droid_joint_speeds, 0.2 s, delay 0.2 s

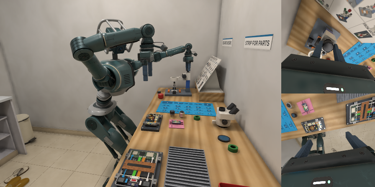R joints -2 125 28 106 -48 100 -150, 336 -343 332, 0 0 -100, 0 -100 0, 110. L joints 109 45 -96 45 -86 104 -158, 562 461 238, 2 0 -100, 39 -92 1, 35. Torso joints 264. Base. Camera 493 -1130 484, -23 93 -29, 97 23 -5

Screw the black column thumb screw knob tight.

[0.01, -0.01, 0.00, 0.00, 0.00, 0.00, 0.00, 0.00, 0.01, 0.02, 0.00, 0.05, 0.00, 0.00, 0.00, 0.55, 0.000, 0.000, 0.000, 0.00]
